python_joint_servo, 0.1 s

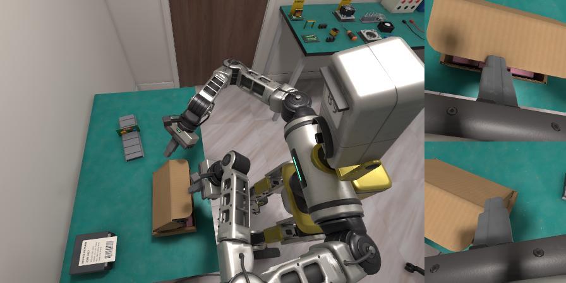R joints 77 54 -65 118 -111 68 25, 500 -137 227, 57 38 -73, 60 -80 5, 0. L joints 104 15 -94 117 -113 93 104, 421 -3 212, 59 2 -81, 4 -100 0, 0. Torso joints 424. Base. Camera 403 219 894, -8 -51 -86, -99 10 4
right.servo_j([1.335, 0.943, -1.139, 2.063, -1.941, 1.180, 0.441])
right.gripper.move(0.000)
left.servo_j([1.817, 0.256, -1.636, 2.038, -1.970, 1.616, 1.821])
left.gripper.move(0.000)
torso.move(0.424)
base.move(0.000, 0.000, 0.000)

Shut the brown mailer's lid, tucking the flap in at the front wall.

right.servo_j([1.358, 0.864, -1.145, 1.944, -1.820, 1.179, 0.221])
left.servo_j([1.815, 0.256, -1.639, 2.033, -1.972, 1.613, 1.818])
left.gripper.move(0.004)
